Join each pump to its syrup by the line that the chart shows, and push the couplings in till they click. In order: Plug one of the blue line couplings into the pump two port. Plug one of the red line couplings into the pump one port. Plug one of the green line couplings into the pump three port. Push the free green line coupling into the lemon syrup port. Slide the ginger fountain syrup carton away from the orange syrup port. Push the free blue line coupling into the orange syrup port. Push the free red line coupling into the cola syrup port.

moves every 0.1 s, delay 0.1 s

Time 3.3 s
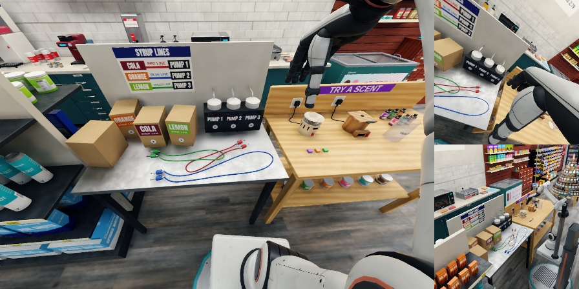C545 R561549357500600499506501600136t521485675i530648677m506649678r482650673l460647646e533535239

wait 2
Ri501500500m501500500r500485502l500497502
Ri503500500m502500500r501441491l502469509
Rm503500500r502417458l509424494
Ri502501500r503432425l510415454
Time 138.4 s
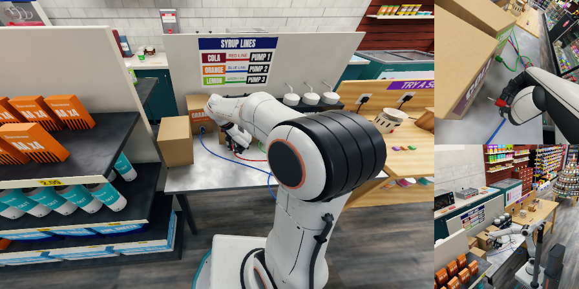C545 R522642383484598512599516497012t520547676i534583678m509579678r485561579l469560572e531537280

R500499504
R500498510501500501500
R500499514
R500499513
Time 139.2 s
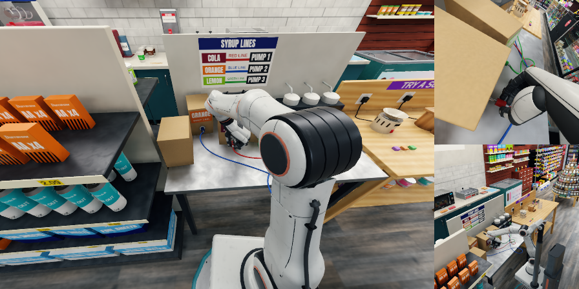C545 R521642390483598512598517497012t520547676i534583678m509579678r485561579l469560572e530539286

R500498504
R499497504
R499497505
R499498505
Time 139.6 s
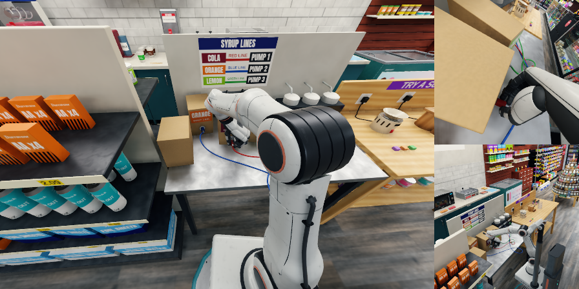C545 R521642393483598512598517497012t520548676i534583678m509579678r485561579l469560572e529539287

R500499504
R500499504
R500499504
hold
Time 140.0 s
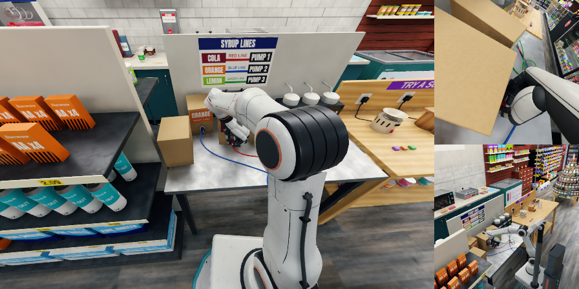C545 R521642394483598512598517497012t519548676i534583678m509579678r485561579l469560572e529540289

R500499502
hold
hold
R499499503
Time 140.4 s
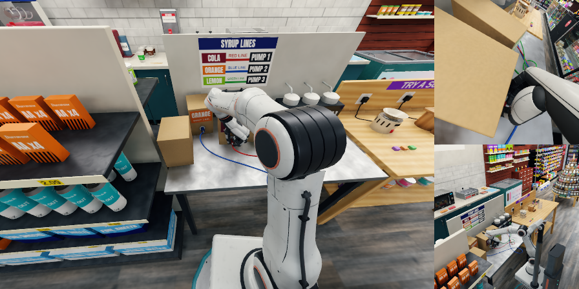C545 R521642395483598512598517497012t519548676i534583678m509579678r485561579l469560572e529540290

R498499506501501500500
R498499506
R498498507501501500500
R497497508
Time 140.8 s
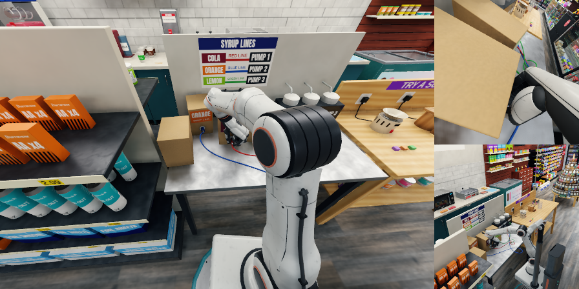C545 R521642396484598513598517496012t519548676i533583678m509579678r485561579l469560572e528541291

R497497509
R498499510
R499500510
R500499507
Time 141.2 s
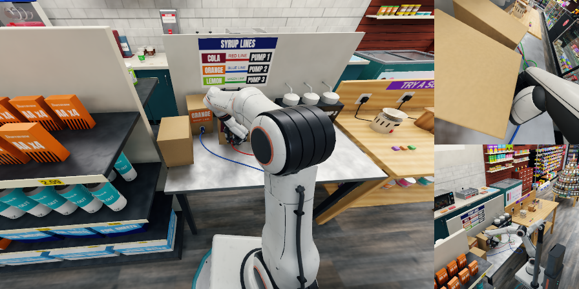C545 R520642398484598513598517495012t518549676i533583678m508580678r485561579l469560572e528542293

R500497506501498500500
R499497506501499500500
R498498507501501501500
R498499508
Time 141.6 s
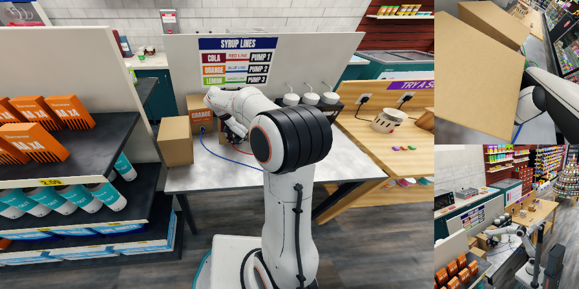C545 R520642400484598512599516496012t517549676i534583678m508580678r485561579l469560572e527542294

R498499509
R498498509501499500500
hold
R499499505
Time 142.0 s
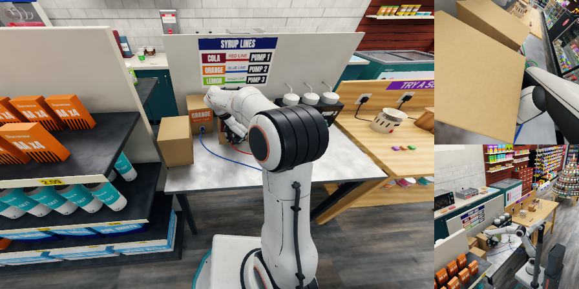C545 R520642400484598512598517494012t516549675i533583678m508581679r485561579l469560572e527543296

R500499502502498500500
R501499500
R501500499501498501500
hold
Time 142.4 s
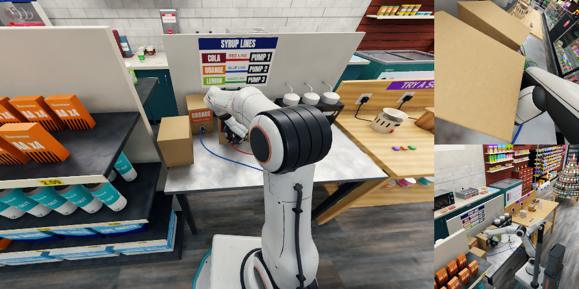C545 R521642399484598513599517496012t518549676i534583678m508580678r485561579l469560572e528542294

hold
R500499500t504519494i498491497m500489495
R500497499t501506498i499497499m500496498
R501488493500499500500t500499500i500501500m500501500
R501478485500498500500t500499500i500501500
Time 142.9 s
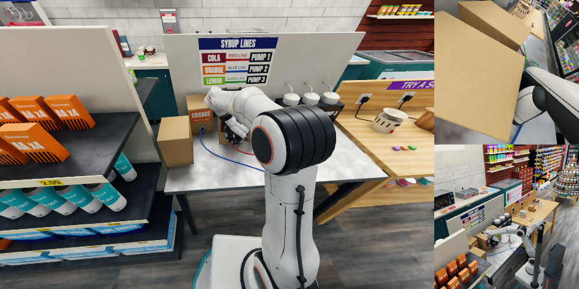C545 R521642399483598513598517497013t518548676i534584678m509581679r485561579l469560572e528542293

R494469473500496500500t499497500i500502500m500502500
R486466466500494500500t501492501i500507500m500511500r500500504l500500503
R479468465500492500500t502487501i500512500m500515500r500499506l501497507
R476472466499492500500t503487501i500513500m500515500r501495507l502495506
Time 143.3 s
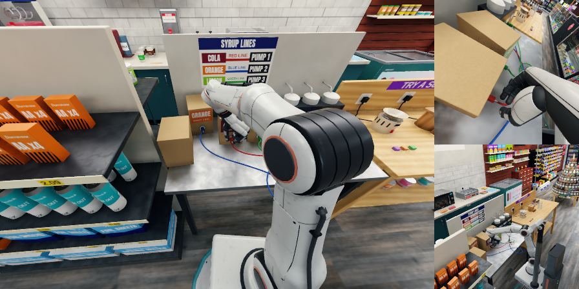C545 R518630389482598512598517503019t518545676i534587678m509585678r485561580l469560573e531537280

R478479471499493500500t502492500r500497507l501497506
R483485479499494500500t501497500r500501505l500500504
R491492488r500501505l500501504
Rr500500503
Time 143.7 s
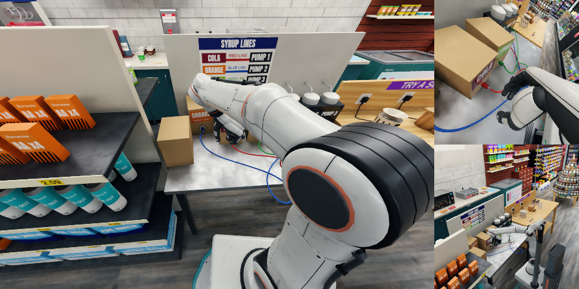C545 R508620377482598511598517514045t521533676i534599678m509599678r486558590l469556581e533534269

hold
Rr500499501l501499501
Rr500499501
hold
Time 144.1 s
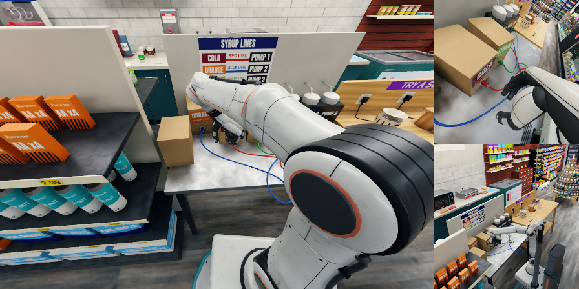C545 R507620376482598510598517514045t521533677i534599678m509599678r486558593l470556584e533534269

hold
hold
hold
hold
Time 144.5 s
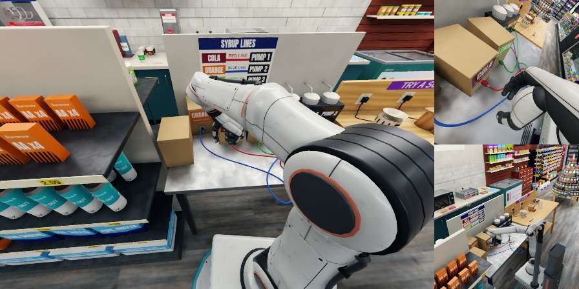C545 R507620376482598510598517514045t521533677i534599678m509599678r486557594l470555584e533534269

hold
hold
hold
hold
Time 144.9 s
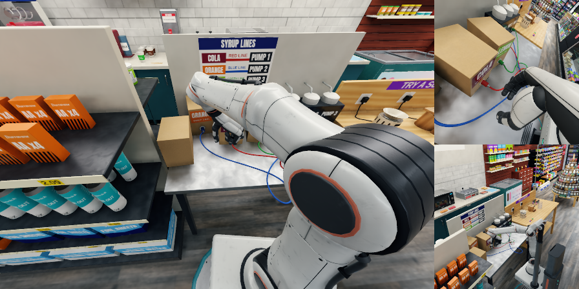C545 R507620376482598510598517514045t521533677i534599678m509599678r486557594l470555584e533534269

done
